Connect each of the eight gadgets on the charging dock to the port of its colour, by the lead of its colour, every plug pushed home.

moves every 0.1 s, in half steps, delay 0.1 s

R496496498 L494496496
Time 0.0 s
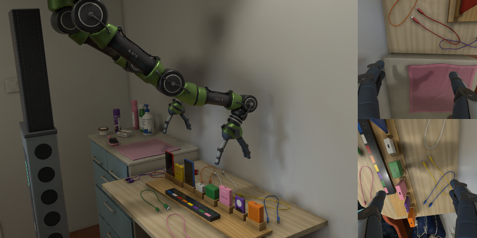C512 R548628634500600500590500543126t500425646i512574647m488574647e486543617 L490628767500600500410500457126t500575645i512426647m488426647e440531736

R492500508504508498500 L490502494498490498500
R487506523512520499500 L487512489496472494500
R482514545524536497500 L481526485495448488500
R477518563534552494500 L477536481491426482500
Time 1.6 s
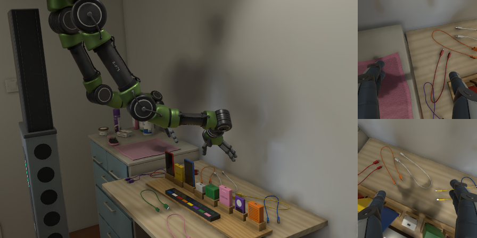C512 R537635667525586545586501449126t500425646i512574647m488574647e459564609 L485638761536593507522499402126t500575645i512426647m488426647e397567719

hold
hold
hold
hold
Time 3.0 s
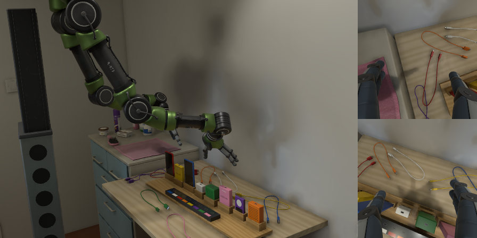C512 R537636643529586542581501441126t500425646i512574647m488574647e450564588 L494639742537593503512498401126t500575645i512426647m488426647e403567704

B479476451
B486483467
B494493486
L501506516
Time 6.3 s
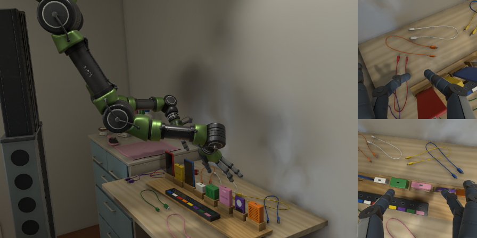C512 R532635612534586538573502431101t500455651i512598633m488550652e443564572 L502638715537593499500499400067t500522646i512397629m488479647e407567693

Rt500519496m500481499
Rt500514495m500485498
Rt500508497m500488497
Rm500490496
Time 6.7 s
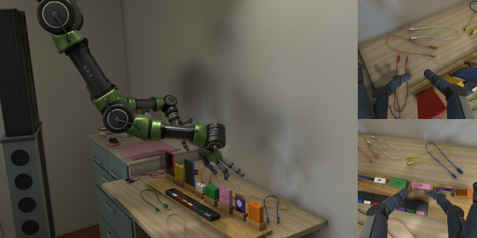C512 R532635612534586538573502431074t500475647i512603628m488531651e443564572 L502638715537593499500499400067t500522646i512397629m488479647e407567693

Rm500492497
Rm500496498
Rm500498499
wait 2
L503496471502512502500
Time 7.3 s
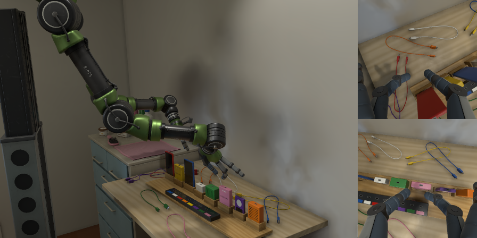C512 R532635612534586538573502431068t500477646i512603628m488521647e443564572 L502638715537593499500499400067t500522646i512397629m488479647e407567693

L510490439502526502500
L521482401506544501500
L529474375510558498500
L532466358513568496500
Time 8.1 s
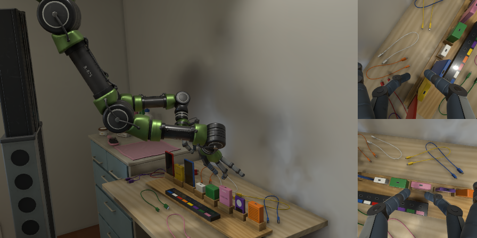C512 R532635611534586538573502431068t500477646i512603628m488521647e443564572 L511630676536592488440514421067t500522646i512397629m488479647e416565683

L490482351519576493500
L465504358519574495500
L442524368518570499500
L419550386515560504500
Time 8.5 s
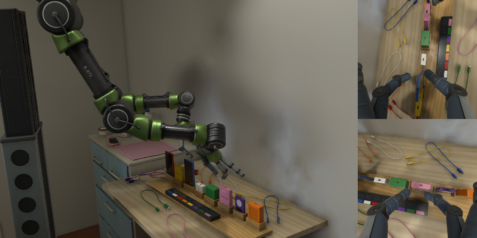C512 R532635611534586538573502431068t500477646i512603628m488521647e443564572 L508628654534593484416523451067t500522646i512397629m488479647e418564676

L404566403512552508500
L393580421510544510500
L387586434508540513500
L385592445504536513500
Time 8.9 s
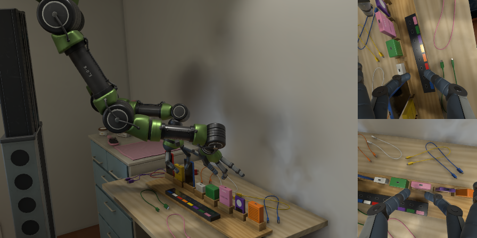C512 R532635611534586538573502431068t500477646i512603628m488521647e443564572 L490642636523596482403521484067t500522646i512397629m488479647e411566669

L387594455502532514500
L395594466502526512500
L408588473502520510500
L434570483499512508500
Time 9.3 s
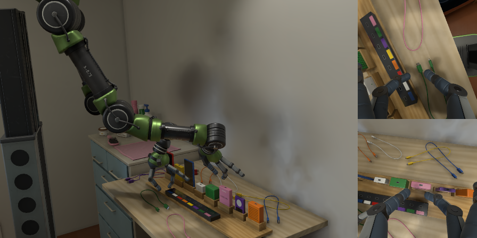C512 R532635611534586538573502431068t500477646i512603628m488521647e443564572 L473656629514597481401515500067t500522646i512397629m488479647e407568667

L460552491499508506500
L481528497
hold
hold
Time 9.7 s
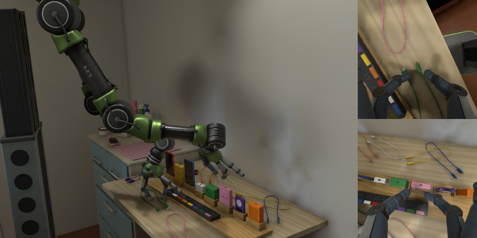C512 R532635611534586538573502431068t500477646i512603628m488521647e443564572 L466665627510598480401511505067t500522646i512397629m488479647e408567665

hold
hold
hold
L498500502
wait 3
L502518498
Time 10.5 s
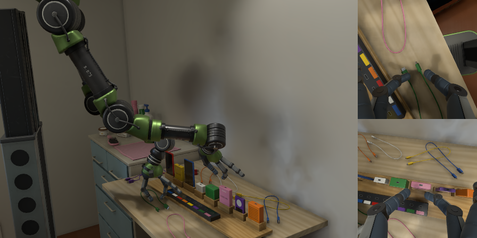C512 R532635611534586538573502431068t500477646i512603628m488521647e443564572 L467665627510598480401511505067t500522646i512397629m488479647e408567666

L503536491500498498500
L504548489
L502548489
L503544493
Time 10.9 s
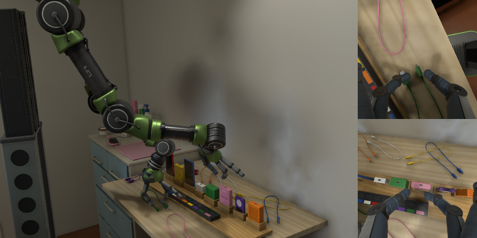C512 R532635611534586538573502431068t500477646i512603628m488521647e443564572 L468673626511597480401512504067t500522646i512397629m488479647e415564662

L500538498
L498524500
hold
Lt500502501
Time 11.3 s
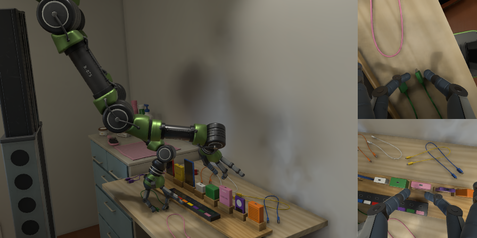C512 R532635611534586538573502431068t500477646i512603628m488521647e443564572 L468677625510597480401511504066t500521645i512397629m488479647e423559659

Lt500503502
Lt500505503
Lt500507504
Lt500503502m500517497
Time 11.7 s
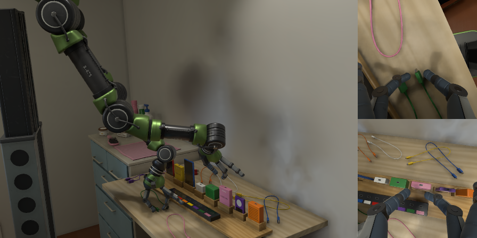C512 R532635611534586538573502431068t500477646i512603628m488521647e443564572 L468677625510598480401511504067t500522645i512397629m488479647e424559659

Lt500483500
Lt500484501m500515497
Lt500487501
Lt500494501m500506498
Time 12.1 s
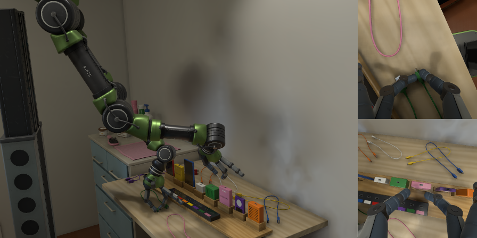C512 R532635611534586538573502431068t500477646i512603628m488521647e443564572 L467677625509598480401510504049t500510647i512397629m488492645e424559659

Lm500511495
Lm500515493
Lm500518491
Lm500520489
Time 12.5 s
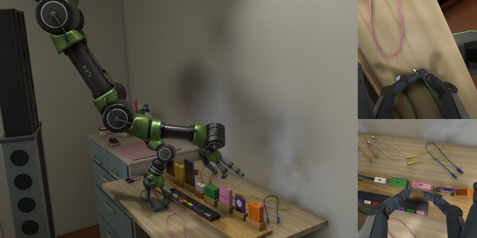C512 R532635611534586538573502431068t500477646i512603628m488521647e443564572 L468676625510598480401510504048t500511648i512397629m488495644e423559659

Lm500521487
Lm500521487
hold
hold
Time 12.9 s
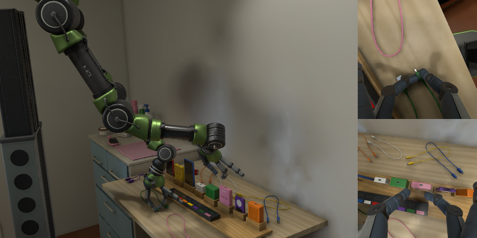C512 R532635611534586538573502431068t500477646i512603628m488521647e443564572 L468676625510598480401511504049t500512648i512397629m488496644e423559659

hold
hold
Lm500520487
hold
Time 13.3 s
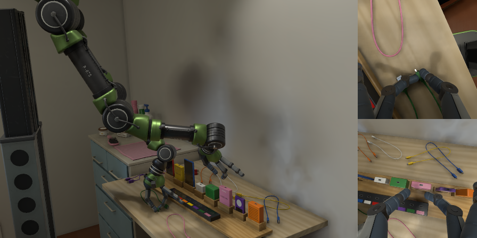C512 R532635611534586538573502431068t500477646i512603628m488521647e443564572 L468676625510598480401511504049t500512648i512397629m488497644e423559659

hold
hold
Lm500520487
hold
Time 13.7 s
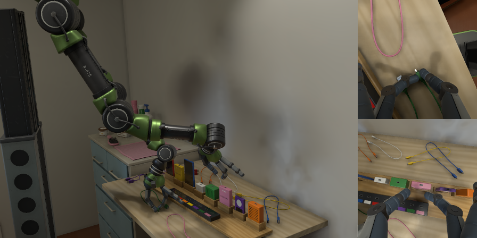C512 R532635611534586538573502431068t500477646i512603628m488521647e443564572 L468676625510598480401511504049t500512648i512397629m488497643e423559659

hold
hold
hold
hold
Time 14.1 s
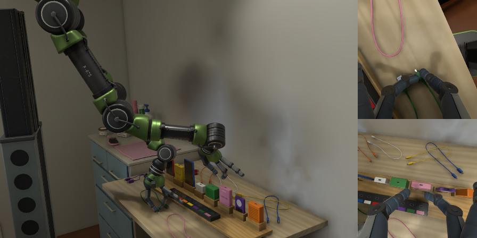C512 R532635611534586538573502431068t500477646i512603628m488521647e443564572 L468676625510598480401511504049t500513648i512397629m488497643e423559659

hold
hold
hold
hold
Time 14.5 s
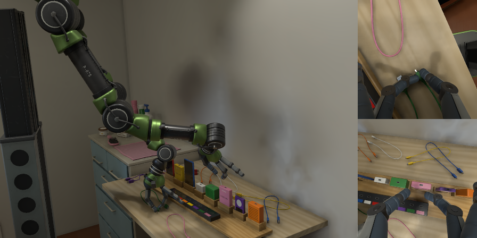C512 R532635611534586538573502431068t500477646i512603628m488521647e443564572 L468676625510598480401511504049t500513648i512397629m488497643e423559659

hold
hold
hold
hold
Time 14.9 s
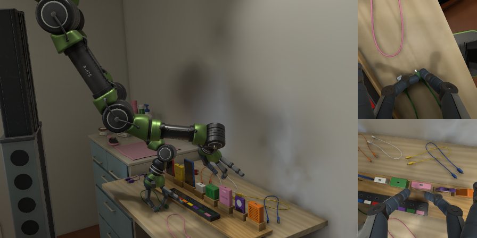C512 R532635611534586538573502431068t500477646i512603628m488521647e443564572 L468676625510598480401511504049t500513648i512397629m488497643e423559659

hold
Lm500519488
hold
hold
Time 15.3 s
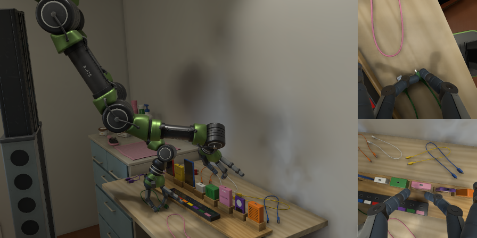C512 R532635611534586538573502431068t500477646i512603628m488521647e443564572 L468676625510598480401511504049t500513648i512397629m488497643e423559659

Lm500519489
hold
hold
R491508497490490492500 L492496501494492503500m500518489
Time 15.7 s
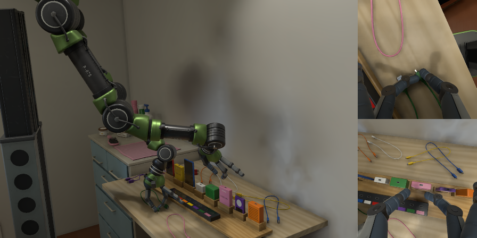C512 R532635611534586538573502431068t500477646i512603628m488521647e443564572 L468676625510598480401511504049t500513648i512397629m488498643e423559659

R480520491477478484500 L496476499485482509500
R461532485458458467500 L515438495468468512500
R445534477443442455500 L542400497453456508500t500489498m500515491
R432532473434430447500 L554378509441448502500t500488498m500512492
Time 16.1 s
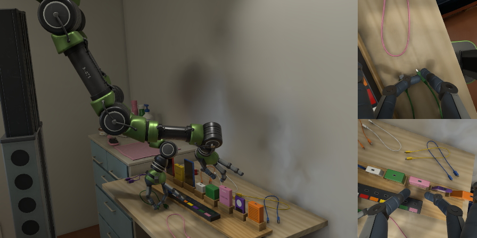C512 R529639609539587531581483445068t500477646i512603628m488521647e439566573 L470671624508595471401505491050t500515650i512397629m488500642e419563663

R429524468432424445500 L555370523434444495500t500486498m500509494
R425520464430420447500 L546368541432442485500t500486498m500507496
R420516459429420452500 L533366551433442477500t500486498m500505497
R414514452427420454500 L518364556438440472500m500505498
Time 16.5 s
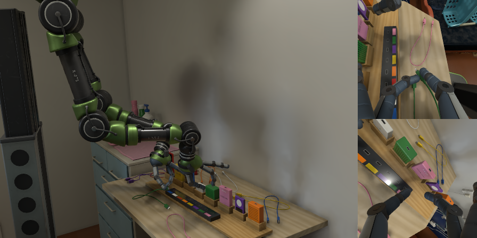C512 R517644603556581519582443499068t500477646i512603628m488521647e421571573 L479649628525579444409499458048t500512652i512397629m488498643e405569674

R408510447428418458500 L506360556442440468500
R403504446426418460500 L497354551445442465500
R402498450426416462500 L492348546449444464500
R406492460429414464500 L490342538453448464500
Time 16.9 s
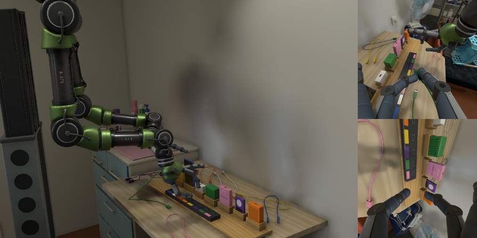C512 R502645595567573516552439560068t500477646i512603628m488521647e398573568 L482624637558550436428495431046t500509652i512397629m488495644e382573677

R412486473429412466500 L491338532455454465500
R417480490433410467500 L495334527458460467500
R420476506435406467500 L498332521460466468500
R423474526440402470500 L497330517460472468500
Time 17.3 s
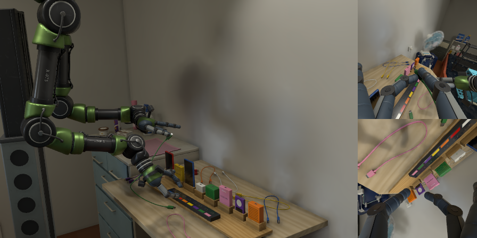C512 R485642591570567526492471595068t500477646i512603628m488521647e376567554 L481593643583519447449486415046t500509652i512397629m488495644e360571674

R424474544442400470500 L496330513460478470500
R425474562447398473500 L494330511458484471500
R426476574451398474500 L493332509459490473500
R429480579459404475500 L493346507461496476500
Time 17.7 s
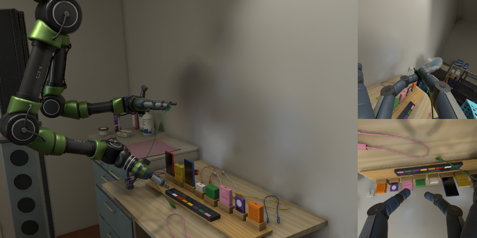C512 R472637601559568544436508576068t500477646i512603628m488521647e369561541 L481564645589494455455474415047t500509652i512397629m488495644e354569674

R437482580466416478500 L493364505464500480500
R451488567477434484500 L493394505471502485500
R467490553484452489500 L493424505480502487500
R481494532493472493500 L494456503
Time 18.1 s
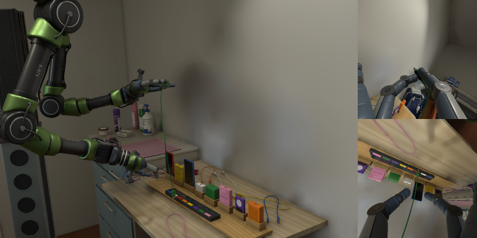C512 R463635613546571554412526540068t500477646i512603628m488521647e370559534 L480544646588478457452464420047t500509652i512397629m488495644e354569674

hold
L498492500498500498500
hold
hold
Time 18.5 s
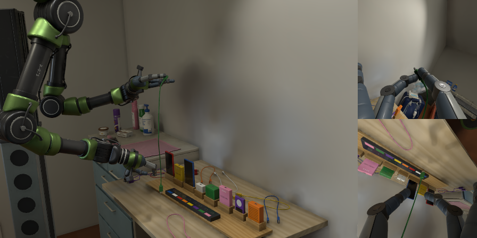C512 R462634615543571556410528534068t500477646i512603628m488521647e370559533 L480541646587475458451463421047t500509652i512397629m488495644e355570674

hold
hold
hold
R502500502 L500502500
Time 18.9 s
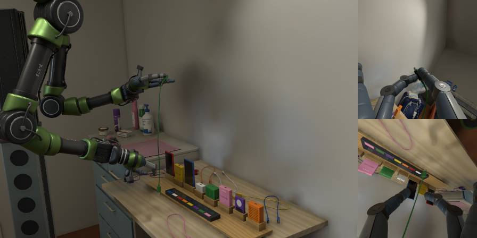C512 R462634615543570556410528534068t500477646i512603628m488521647e370559534 L480541646587475458451463421047t500509652i512397629m488495644e355570674

hold
hold
hold
hold
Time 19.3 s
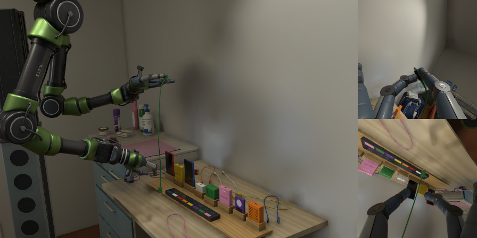C512 R462635615544570556410528534068t500477646i512603628m488521647e370559534 L480541646587475458451463421047t500509652i512397629m488494645e355570674

hold
hold
hold
hold
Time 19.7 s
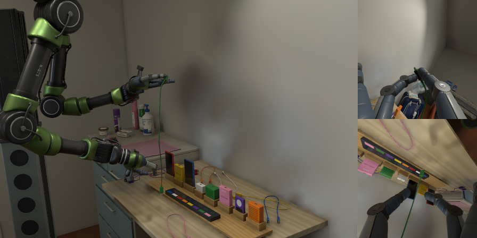C512 R462635615544570556410528534068t500477646i512603628m488521647e370559534 L480541646587475458451463421047t500509652i512397629m488494645e355570674

hold
hold
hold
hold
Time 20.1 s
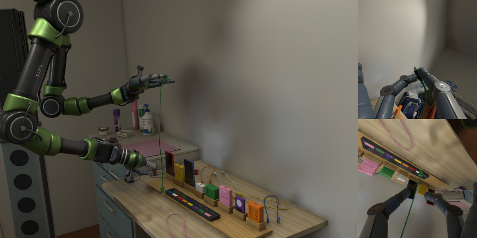C512 R462635615544570556410528534068t500477646i512603628m488521647e370559534 L480541646587475458451463421047t500509652i512397629m488494645e355570674

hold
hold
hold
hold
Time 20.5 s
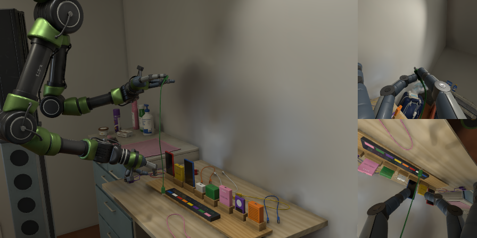C512 R462635615544570556410528534068t500477646i512603628m488521647e370559534 L480541646587475458451463421047t500509652i512397629m488494645e355570674

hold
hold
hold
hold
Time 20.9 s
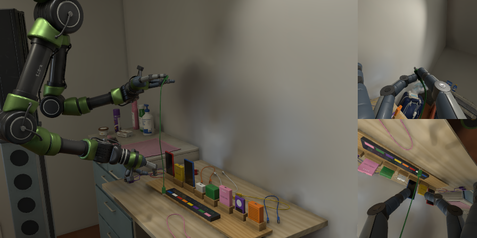C512 R462635615544570556410528534068t500477646i512603628m488521647e370559534 L480541646587475458451463421047t500509652i512397629m488494645e355570674

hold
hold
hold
R507516505493504507500 L506500499500514500500
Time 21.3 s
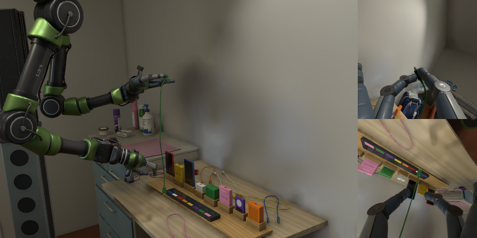C512 R462635615544570556410528534068t500477646i512603628m488521647e370559534 L480541646587475458451463421047t500509652i512397629m488494645e355570674

R516534511484504515500 L513500496500532500500
R526560522480498526500 L527500493500554500500
R532576531479486530500 L535500490500568500500
R530576533481470522500 L533500490500568500500
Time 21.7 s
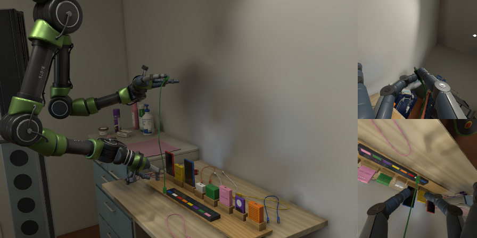C512 R465643617534580549407520531068t500477646i512603628m488521647e375564542 L483541644573475437432463436047t500509652i512397629m488494645e370572676

R527566528485460509500 L525498492500556500500
R519548517491462497500 L513498494500536500500
R514532510495472495500
R505516505499484494500
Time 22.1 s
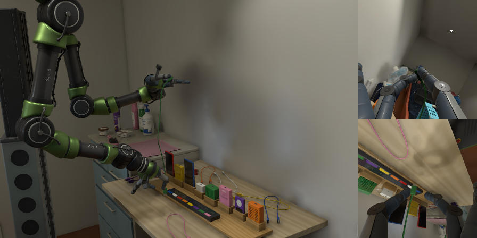C512 R469653622521584549402519510068t500477646i512603628m488521647e379568552 L487541643555475420418462456047t500509652i512397629m488494645e386572679

L493498497502500500500
hold
hold
hold
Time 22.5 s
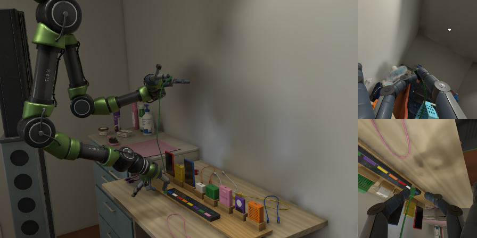C512 R470654622521584550402520507068t500477646i512603628m488521647e379568553 L486541643555475420418463456047t500509652i512397629m488494645e386572679

hold
L498498498
R498500500498500500500
R502500502492508501500
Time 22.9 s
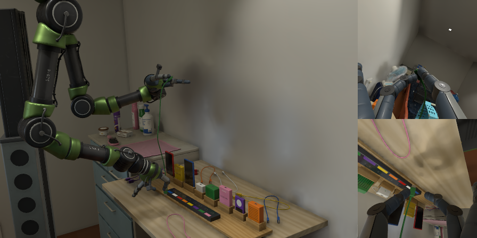C512 R470654622521584550402520507068t500477646i512603628m488521647e379568553 L486541643555475420418463456047t500509652i512397629m488494645e386572679

R509502503484518503500
R517506491474528490500
R521506482469530473500
R523498478476518453500
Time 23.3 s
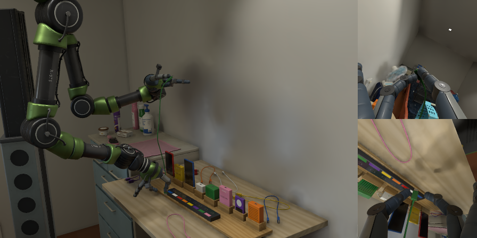C512 R472656620530589535405526516068t500477646i512603628m488521647e384569551 L486541643555475420418463456047t500509652i512397629m488494645e386572679

R520488484484498444500
R509490494496474454500
R499496506505458473500
R495506507511456504500
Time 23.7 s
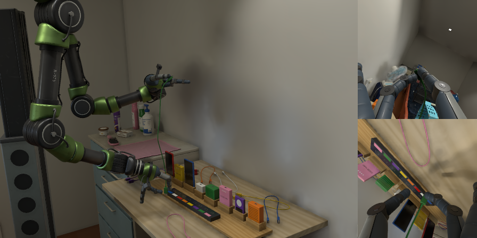C512 R476654619550579535414551507068t500477646i512603628m488521647e385569550 L486541643555475420418463456047t500509652i512397629m488494645e386572679

R495508507515462528500
R498506502516474544500
R498500500514480548500
R496496503513486540500
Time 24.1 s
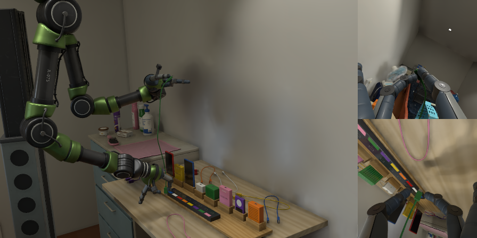C512 R475656620526583549406533494068t500477646i512603628m488521647e380569557 L486541643555475420418463456047t500509652i512397629m488494645e386572679

R495496505511488530500
R495498505507494519500
hold
hold
